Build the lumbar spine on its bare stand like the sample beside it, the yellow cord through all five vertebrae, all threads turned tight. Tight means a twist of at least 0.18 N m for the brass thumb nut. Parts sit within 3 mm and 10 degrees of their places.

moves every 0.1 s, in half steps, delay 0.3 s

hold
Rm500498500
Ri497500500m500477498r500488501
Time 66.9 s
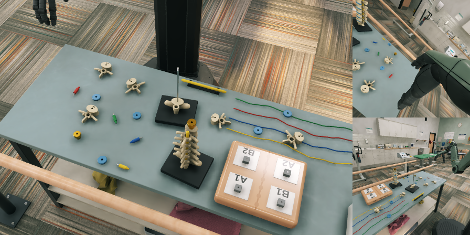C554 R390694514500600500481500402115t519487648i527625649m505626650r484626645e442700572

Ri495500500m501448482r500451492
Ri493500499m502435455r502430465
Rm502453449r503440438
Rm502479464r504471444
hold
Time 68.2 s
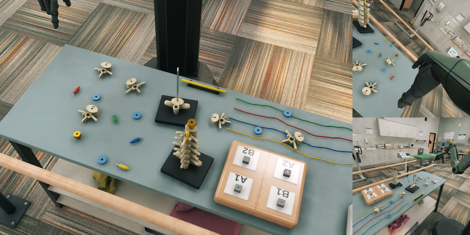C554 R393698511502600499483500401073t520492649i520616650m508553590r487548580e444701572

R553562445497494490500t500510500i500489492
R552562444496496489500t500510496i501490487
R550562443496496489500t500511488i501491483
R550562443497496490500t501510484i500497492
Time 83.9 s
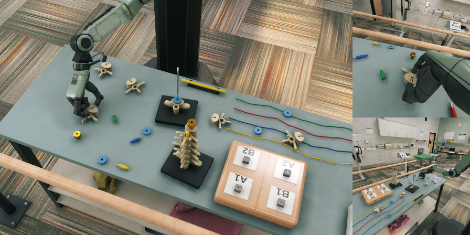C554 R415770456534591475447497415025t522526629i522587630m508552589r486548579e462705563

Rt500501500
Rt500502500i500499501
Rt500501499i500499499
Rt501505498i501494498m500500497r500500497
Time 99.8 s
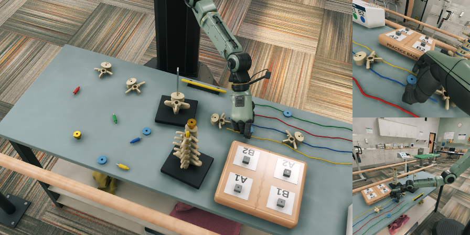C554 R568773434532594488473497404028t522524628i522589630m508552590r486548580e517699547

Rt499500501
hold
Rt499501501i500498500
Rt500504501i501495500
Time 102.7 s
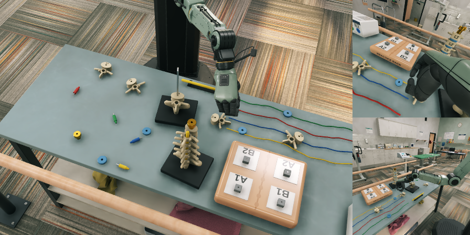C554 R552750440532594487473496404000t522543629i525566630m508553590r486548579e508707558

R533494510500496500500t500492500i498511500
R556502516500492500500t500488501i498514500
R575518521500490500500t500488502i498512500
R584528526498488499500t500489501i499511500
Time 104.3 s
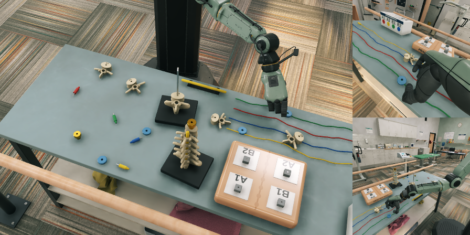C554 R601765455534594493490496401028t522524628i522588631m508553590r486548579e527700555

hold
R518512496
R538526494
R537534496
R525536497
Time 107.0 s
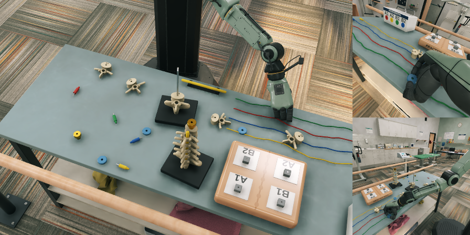C554 R609775454534594493490497401014t523532628i523577630m508552587r486548577e536692548

R500482500t500503499m500500496r500500497
R499488502t500502499i501496499m500500496r500501497
Rm500501497r500501497
hold
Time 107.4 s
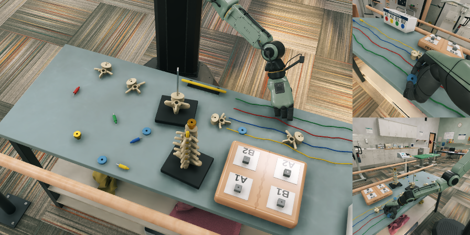C554 R609772454534594493490496401013t523532629i524576630m508552582r486549573e535694550

Ri500496499
R497494498
R484474498
R466454498
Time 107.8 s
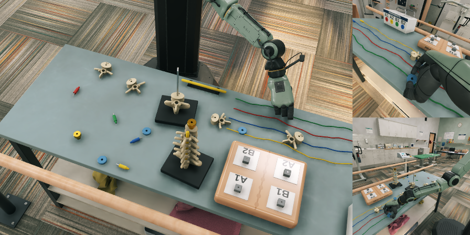C554 R608771454534594493490496401013t523532629i524577631m508553579r486550570e534694550

R446448498500502500500t500503498
R428448497t500504498i501494498m500500499r500501499
R417452496502502501500m500501498r500501498
R410454495t500505497i501493497
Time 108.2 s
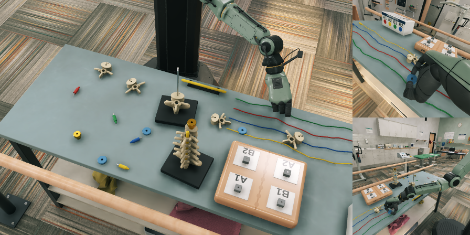C554 R603764453534594493490496401013t523532629i523577631m508553579r486550570e530698553

R407456495500502500500t500506497i501492497m500501498
R407456498
R408454501500502500500r500501499
R408452501502504501500t500506496
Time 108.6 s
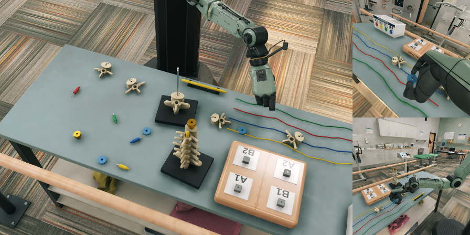C554 R585754452534594493488496401013t523533629i523577631m508554577r486551568e519704558

R408452504
R408452504502502501500
R409450505500504500500
R410448508500504500500
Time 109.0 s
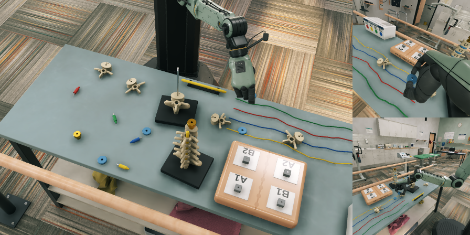C554 R565743452534594492486496401013t523533630i523577631m508554576r486552567e510709563

R410448508502504501500
R410450508
R410450508502502501500
R410448508
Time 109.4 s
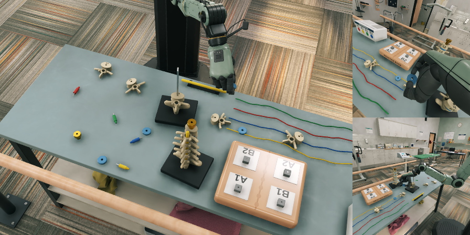C554 R545732454534594490484496401013t523533629i523577631m508554576r486552567e503711566

R410448508502502501500
R410448508
R410450508
R410452508
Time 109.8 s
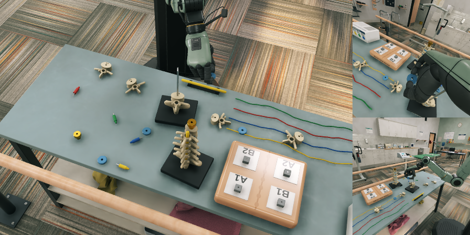C554 R525720456533594490482496402013t523533629i523577631m508554576r486552567e498711566

R418468507
R435484505
R462494503
R484498500500502500500i501493497
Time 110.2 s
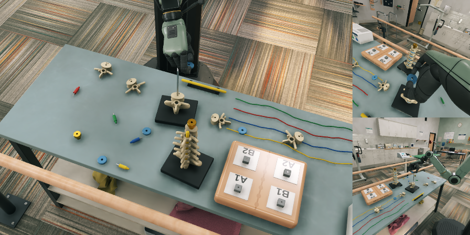C554 R506710457533594490482496402013t523533629i523577631m508554576r486552567e492710563

Rt501505497i501494498
Rt500502498i500496499
Rm500499501r500499501
R500508500r500499502
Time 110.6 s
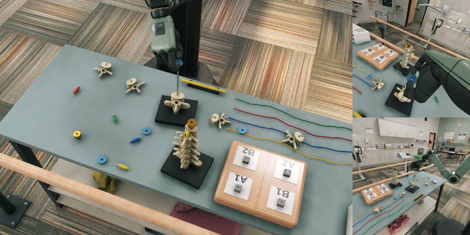C554 R499709458533594490481497402013t523533629i523577631m508554576r486552567e488710562

R501516498i501496498m500499502
R501520498
R500518500
R500518500
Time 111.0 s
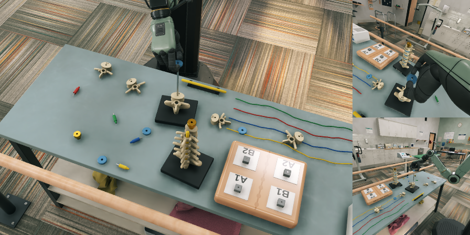C554 R499710458533594490481497402013t523533629i523577632m508553577r486551569e488710562

R500520500
R502536501
R500554500
R500566500
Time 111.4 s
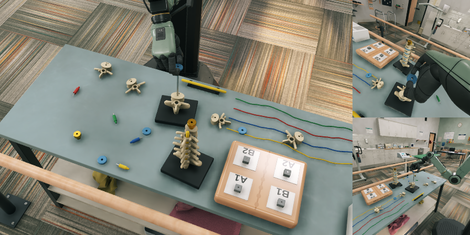C554 R499714458533594490481497402013t523533629i524577631m508553578r486551569e489711564

R499576502
R500578500t500502498
R500578500t500503497i500494498
R500574500t500504497m500501499r500500499
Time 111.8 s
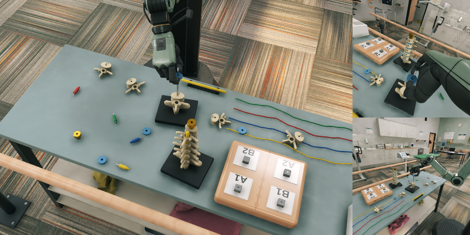C554 R499726458533594491481497402013t523533629i524577631m508553578r486551569e489712570

R499570502t500502498i501496499
R500552500i501495498m500500499
R500534500
R500516500
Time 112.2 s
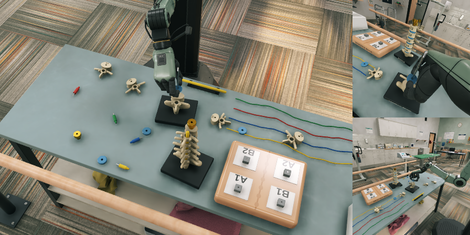C554 R499743458533594491481497402013t523533629i523577631m508554578r486551569e490714576

Rm500500501r500500501
hold
hold
Rt500501499i500497499
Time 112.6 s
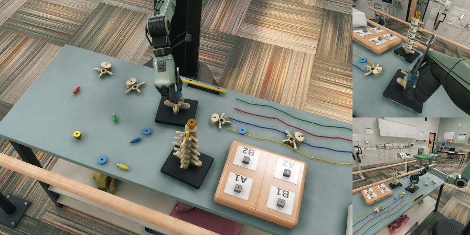C554 R499750458533594490481497402013t524533629i523577631m508553577r486551568e490715578

R500498500t500501500i500499500
R500496500t500499500i500501500m500500499r500500499
R499494502
R495482503t500498500i500501500
R485472509t500497500i500504500m500499504r500499503
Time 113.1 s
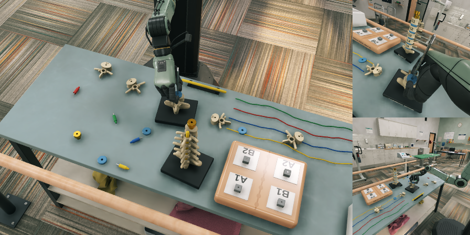C554 R499750458533594490481497402014t524533629i523578632m508554578r486551569e490715578

R461482523t499494500i499507499m500500507r500499506
R439498541500500497500t499493500i499508499m500499509r500497508
R427510554t499496500m500500507r500499506
R421516558500502497500m499500505r500499505
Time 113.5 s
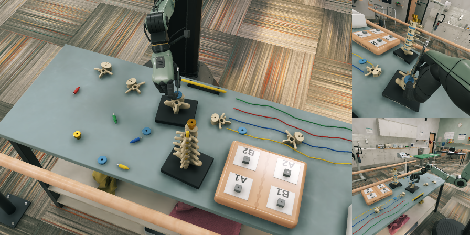C554 R496745459533594490481496402017t523530629i523580631m508553579r486550570e490715578

R421518558r500500503
R421518558501504498500m500500502
R421518558501506498500r500500501
R421516558501506498500
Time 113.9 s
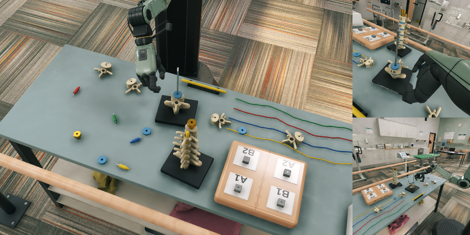C554 R480748471535593489480496402026t522525629i522587631m508553588r486549578e488716586

R420514559501506498500
R420512559500508500500
R423510559500510500500
R422510560501510498500
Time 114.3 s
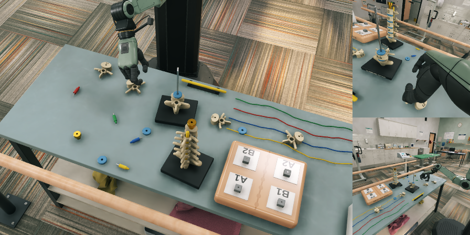C554 R462751484536592488476496403026t522525629i522587631m508553589r486549579e489717593

R420510559501508498500
R420510559501506498500
R420510559501506498500
R420510559
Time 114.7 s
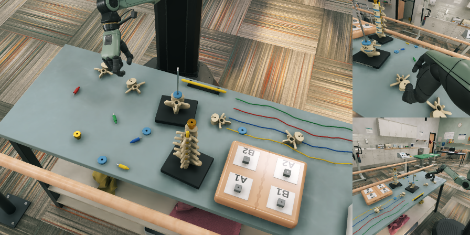C554 R445753497536592484469496405026t522525629i522587631m508553589r486549579e489717596

R421510558501504498500
R425510556
R437518547501502498500
R453522534
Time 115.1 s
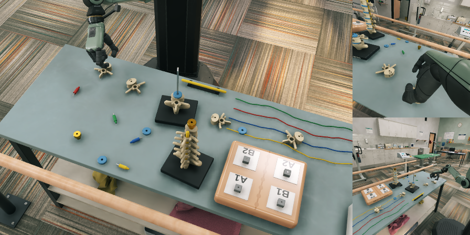C554 R427756510537591483466496406026t522525629i522587631m508553589r486549579e486716594

R476516517501500498500
hold
R500500500
hold
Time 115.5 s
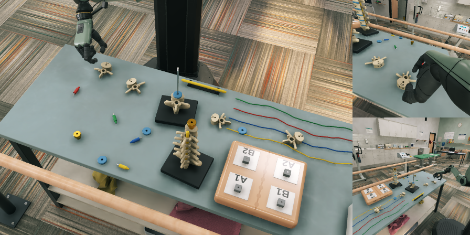C554 R415759519539590482464496407026t522525629i522587631m508553589r486549579e479716593

R504502498
R519514492
R536526487
R536534487
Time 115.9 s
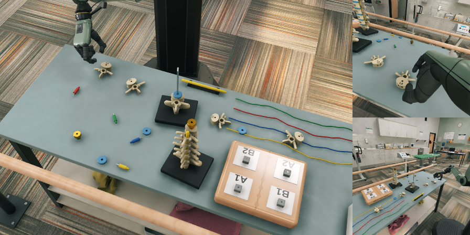C554 R415759519539590482464497407026t522525629i522587631m508553589r486549579e478716593

R525536491499502502500
R511532496
R503526500
R500514500
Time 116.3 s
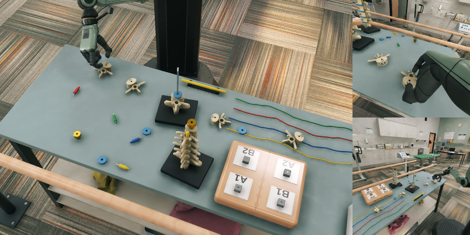C554 R421766517539591482464497407026t522525629i522587631m508553589r486549579e482716594

hold
hold
Rt500502500i500498500
Rt500505500i501495500
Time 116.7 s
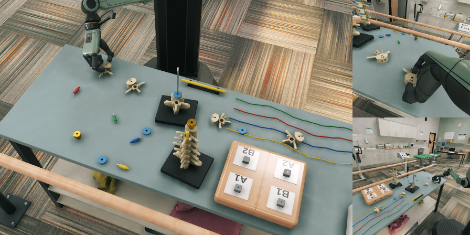C554 R422770516538591481463496407026t522525629i522587631m508553589r486549579e484716595

Rt500505500
Rt500504500i501495500
Ri500495500
Rt500502500i500495500
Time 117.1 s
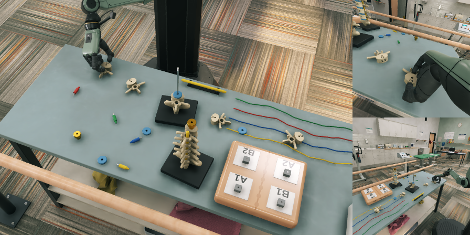C554 R422770516538591481463496407021t522528629i523584631m508553589r486549579e484716595

Rt500502500i500495500
Ri500499500
Rt500502498i500497498m500500499r500500499
Rt500506497i501493496m500499496r500500496
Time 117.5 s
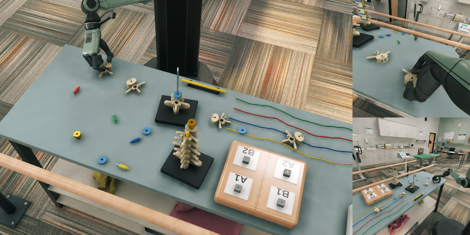C554 R422770516538591481463496407015t522531629i523578631m508553589r486549579e484716595

Rt501510496i502490495
R500488500m500500496r500500496
R501474498t501511496i502488495m500500496r500500497
R508460493500498500500t500507497i501491497m500500496r500500497
R520450485501496498500t500504498i501494498m500500496r500501497
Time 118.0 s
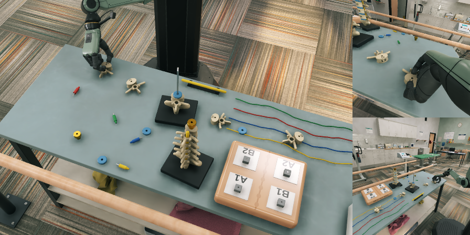C554 R422770516538591481463496407014t523532629i523578630m508552586r486549576e484716595

R539440470500492500500t500505498i501493498m500500496r500501497
R556436458500490500500t500506497i501492497m500500496r500501497
R567436451500488500500t500507497i501491497m500500497r500501497
R569440448498488499500t500508497i502490496m500501497r500501497
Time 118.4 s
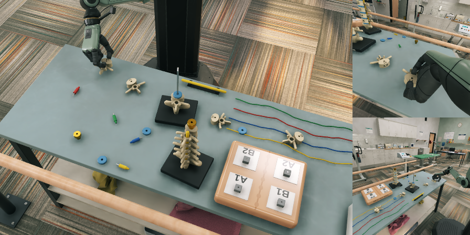C554 R424762515538591482465497407013t523532629i523578631m508552582r486549572e484716595

R569444445500488497500t500509496i502489495r500501498
R569444445500488497500t500510495i502488494m500502499r500501499
R569442445498490499500m500501499
R568442446498492499500
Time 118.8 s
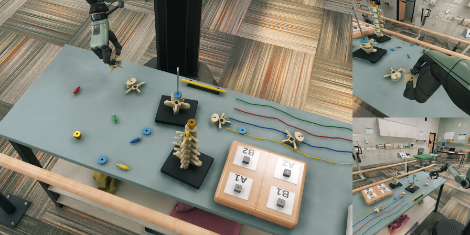C554 R438748505539591486473497404013t523532629i523578631m508552577r486550569e486717594

R569440445498492499500
R566440445498494499500
R565440444
R565440444500498497500
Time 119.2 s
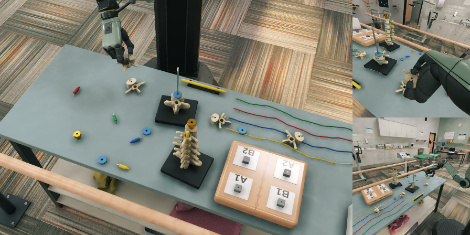C554 R453735493540591489480497402014t523533629i523578631m508554576r486551568e485716590

R566440445
R566442445
R569444445
R572448445
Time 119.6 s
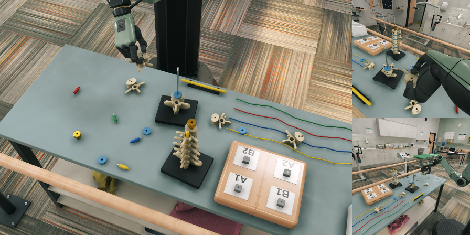C554 R468722481541591490483497401014t523533629i523578631m508554575r486551568e483715582

R575452444
R573460446498502499500
R563478456
R549494467499502502500
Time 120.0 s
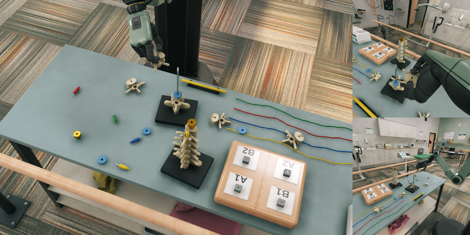C554 R484710469541591491483497401014t523533629i523578631m508554575r486551568e483712570

R528500481
Rt500507497i502491496
Rt500506497i501492496r500501499
R499500502498500499500t500504498i501494497
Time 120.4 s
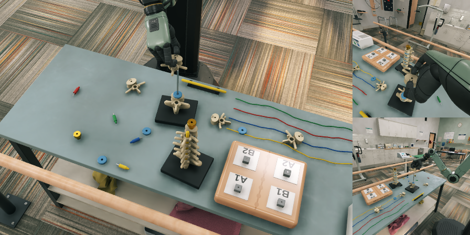C554 R498705459541591490482497402014t523533629i523578631m508554575r486551568e486709561

hold
hold
R498508499498500496500
R497516500498500493500
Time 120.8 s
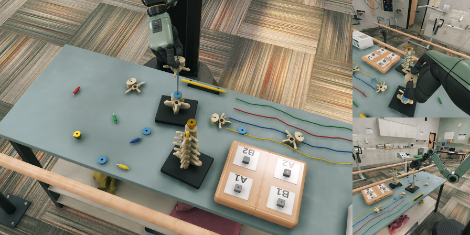C554 R499705458541591489482496402014t523533629i523578631m508554575r486552567e487709561

R497520500
R500518500500500497500
R501518498498500499500
R500522500
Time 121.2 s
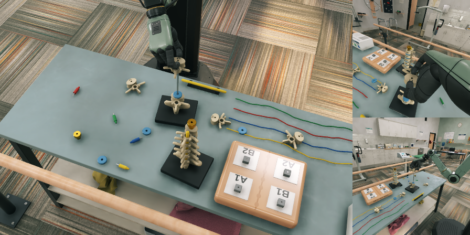C554 R499707458543590488482496402014t523533629i523578631m508554575r486552567e486710563

R500530500
R499540502
R500556500
R500570500
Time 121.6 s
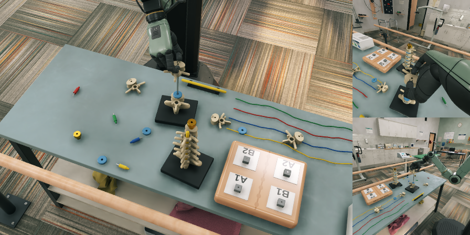C554 R499711458544589488482496402014t523533629i523578631m508554575r486552567e487711566

R500578500i501493497r500500501
R499578502t500506497i502492496
R500574500t500507497i502491496
R500566500500500500500t500508496i502490495
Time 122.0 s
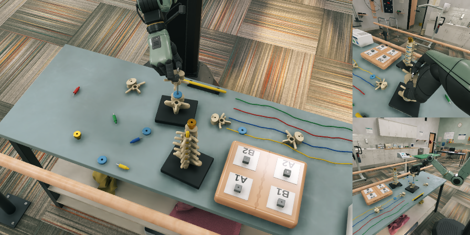C554 R499723458544589488482496402014t523533629i523578631m508554575r486552567e488713571

R500548500t500509496i501489495
R499530502t500508497i501490496
R499514502t500507497i501491496
R500502500t500504498i501494498r500500499
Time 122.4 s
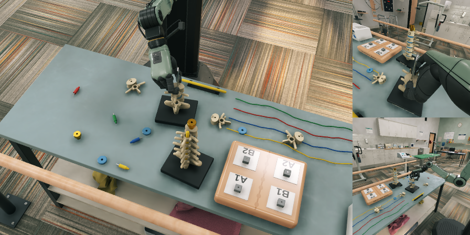C554 R499739458544589489482496402014t523533629i524578631m508554575r486552568e488714576

Rt499505497i501493497
Rt500506497i502492496
Rt500505498i501493497
Rt500502499i500498499
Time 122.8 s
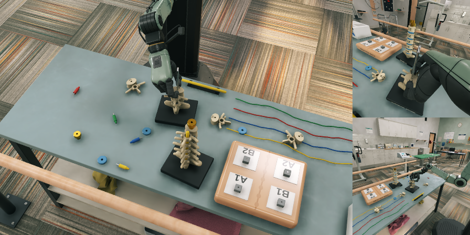C554 R499743458544589488482496402014t523533629i523578631m508554575r486552567e489714578

R500498500t500499500i499500500
Ri500501500
R498494499t500498500i500501500
R492480497t500498500i500502500
